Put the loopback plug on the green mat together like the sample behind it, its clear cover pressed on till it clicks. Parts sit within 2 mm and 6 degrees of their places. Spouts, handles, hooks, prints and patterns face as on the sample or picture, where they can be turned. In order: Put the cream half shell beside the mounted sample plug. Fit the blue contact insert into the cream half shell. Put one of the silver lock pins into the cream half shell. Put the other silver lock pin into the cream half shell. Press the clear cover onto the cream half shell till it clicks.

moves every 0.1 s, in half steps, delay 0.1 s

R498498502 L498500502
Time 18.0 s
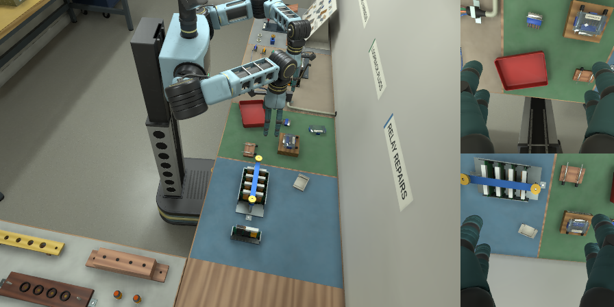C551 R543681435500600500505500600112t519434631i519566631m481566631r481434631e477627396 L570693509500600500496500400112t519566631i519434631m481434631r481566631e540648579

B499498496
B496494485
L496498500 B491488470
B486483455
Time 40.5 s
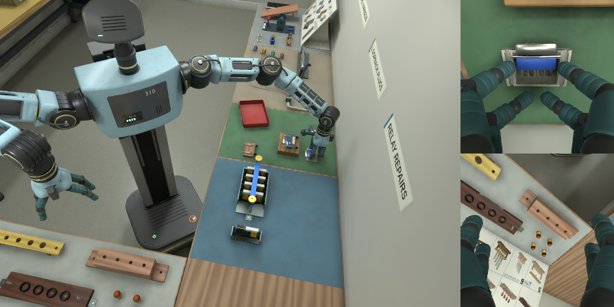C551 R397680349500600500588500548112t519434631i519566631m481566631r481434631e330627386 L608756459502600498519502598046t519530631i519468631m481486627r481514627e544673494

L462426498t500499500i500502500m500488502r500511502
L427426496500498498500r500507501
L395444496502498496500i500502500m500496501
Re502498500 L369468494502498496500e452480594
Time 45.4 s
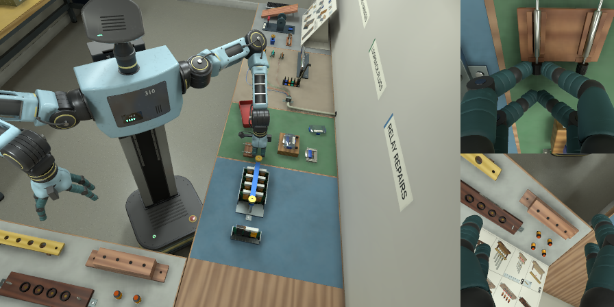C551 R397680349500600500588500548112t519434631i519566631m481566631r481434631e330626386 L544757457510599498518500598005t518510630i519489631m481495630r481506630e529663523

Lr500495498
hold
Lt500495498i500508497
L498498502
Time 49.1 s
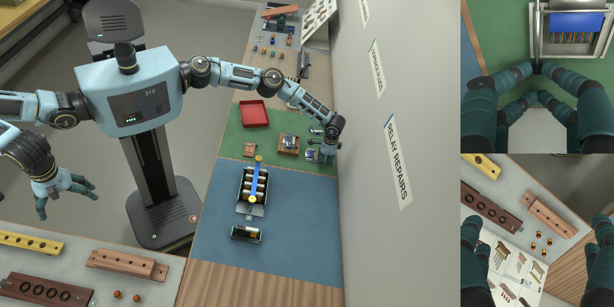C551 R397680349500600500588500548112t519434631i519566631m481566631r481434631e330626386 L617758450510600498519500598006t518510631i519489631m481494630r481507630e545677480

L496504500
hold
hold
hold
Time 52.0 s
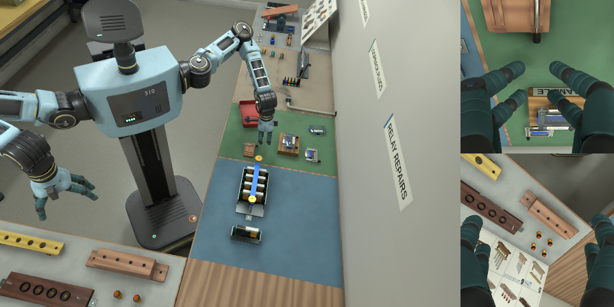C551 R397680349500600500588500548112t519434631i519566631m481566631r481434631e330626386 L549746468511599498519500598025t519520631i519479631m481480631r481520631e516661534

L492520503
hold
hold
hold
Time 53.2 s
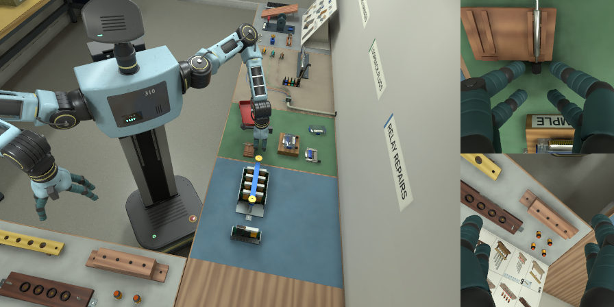C551 R397680349500600500588500548112t519434631i519566631m481566631r481434631e330626386 L546757469510599498518500598024t519520631i519480631m481480631r481520631e520662531

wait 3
Lt500494500i500506500m500505500r500494500
hold
Lt500494500i500506500m500505500r500494500
Lt500494500i500506500m500505500r500494500
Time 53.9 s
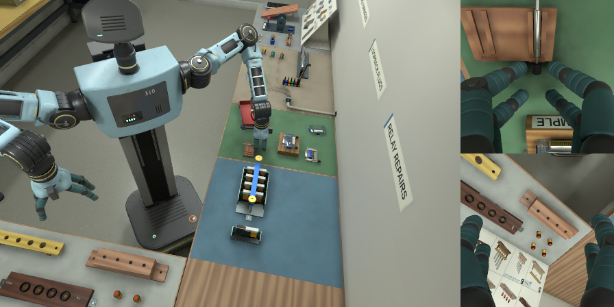C551 R397680349500600500588500548112t519434631i519566631m481566631r481434631e330626386 L546758469510599498518500598017t519516632i519483631m481483631r481516631e521662531

Lt500494500i500506500m500505500r500494500
Lt500494500i500506500m500505500r500494500
Lt500498499i500501499m500505500r500494499
Lt500499499i500501499m500505500r500494500
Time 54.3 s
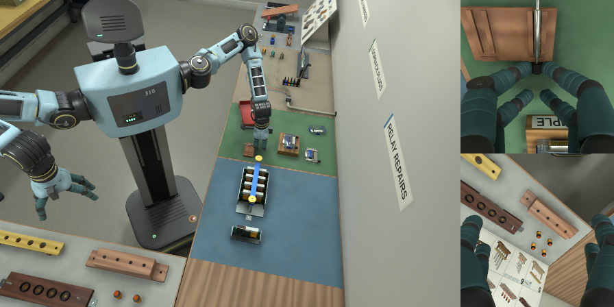C551 R397680349500600500588500548112t519434631i519566631m481566631r481434631e330626386 L546758469510599498518500598007t519511632i519487632m481489631r481510632e521662531

Lm500505500
Lt500497499i500504499m500501499r500499499
Lt500493497i500510496m500507496r500494496
Lt500490496i500515494m500512494r500488493
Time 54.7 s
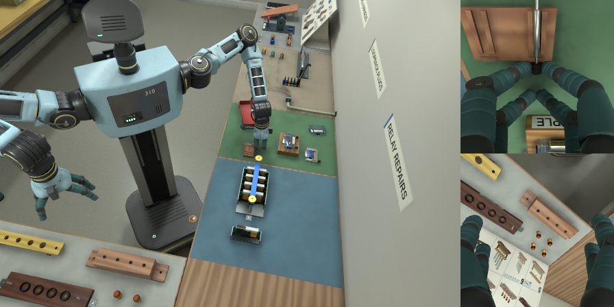C551 R397680349500600500588500548112t519434631i519566631m481566631r481434631e330626386 L546758469510599498518500598008t519511631i519487632m481492632r481506632e521662531

Lt500488495i500518492m500515492r500485492
Lt500492497i500513495m500510496r500490496
Lt500495499i500509497m500505498r500495498
hold
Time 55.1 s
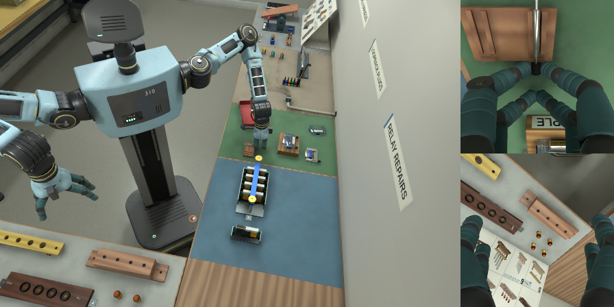C551 R397680349500600500588500548112t519434631i519566631m481566631r481434631e330626386 L546758469510599498518500598005t519509631i519488631m481494630r481505630e521662531

Lt500495498
hold
hold
L498488502
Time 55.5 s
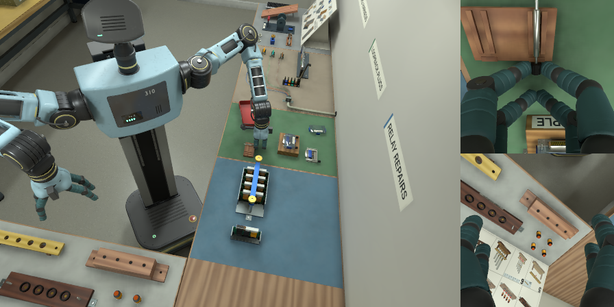C551 R397680349500600500588500548112t519434631i519566631m481566631r481434631e330626386 L546758469510599498518500598005t518510631i519488632m481493630r481505631e521662531

L498472502
L498448502
L498432500e467492526
L498434500i500510496m500506497r500493497e468496524
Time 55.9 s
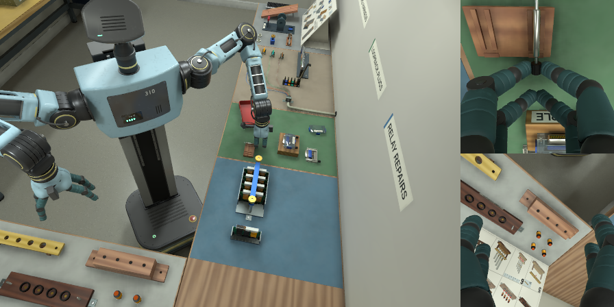C551 R397680349500600500588500548112t519434631i519566631m481566631r481434631e330626386 L546754469510599498518500598005t518510631i519488632m481493630r481505631e519661532

L498446500t500493497i500512495m500508496r500492496
L498468502t500492496i500513494m500510495r500490495
Lt500493497i500511495m500508496r500492496
L498494500t500495498i500509496m500505497r500494497
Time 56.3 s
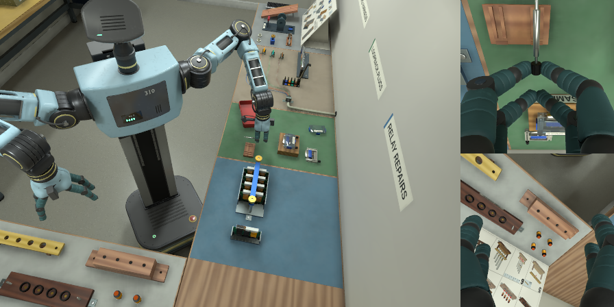C551 R397680349500600500588500548112t519434631i519566631m481566631r481434631e330626386 L546745469510599498518500598005t518509631i519488631m481493630r481505630e515660535

Li500509497m500505498
hold
hold
B497503497
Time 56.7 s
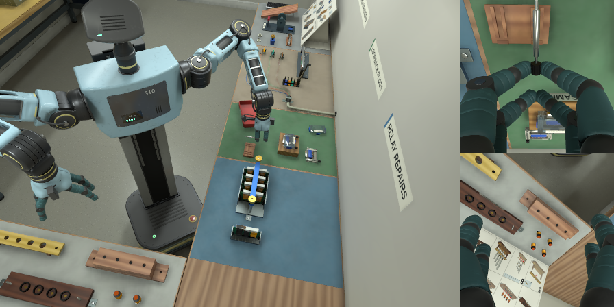C551 R397680349500600500588500548112t519434631i519566631m481566631r481434631e330626386 L546744469510599498518500598005t518509631i519488631m481493630r481505630e514660536

B488510487
B475520473
B465529462
B459534457
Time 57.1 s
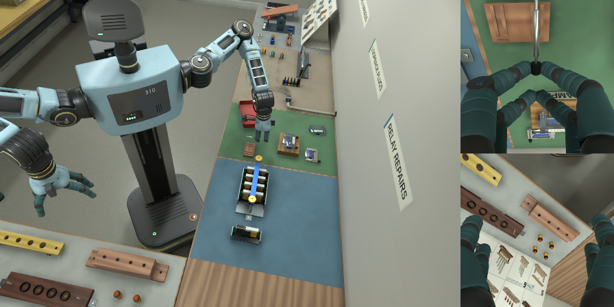C551 R394681354500600501590499544112t519434631i519566631m481566631r481434631e328626395 L547744468510599499522499598005t518509631i519488632m481493630r481505630e518660538

L503502510498500500500 B460534457
B465529463
B476520474
B489509488
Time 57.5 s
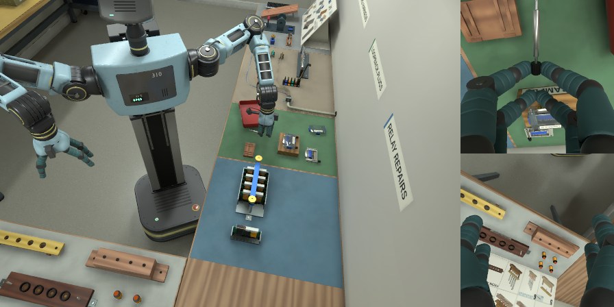C551 R386680382500600500594500533112t519434631i519566631m481566631r481434631e325626427 L552744477510599496533501594005t518509631i519488632m481493630r481505630e531660546

hold
hold
hold
hold
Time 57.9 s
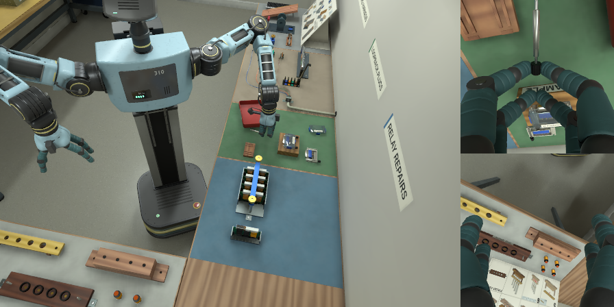C551 R385681384500600500595500531112t519434631i519566631m481566631r481434631e325626432 L552744475510599496535500594005t518509631i519488632m481493630r481505630e533660547

hold
hold
hold
hold
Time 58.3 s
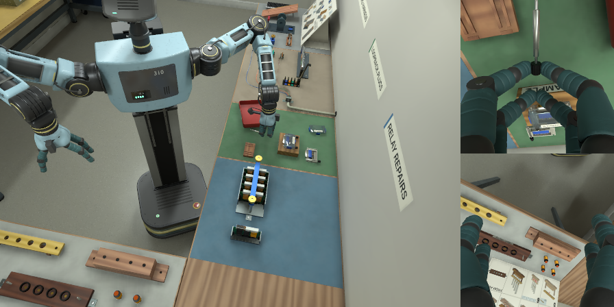C551 R385680385500600500595500531112t519434631i519566631m481566631r481434631e325626432 L553744476510599496535500594005t518509631i519488632m481493630r481505630e533660547

hold
hold
hold
L510494501
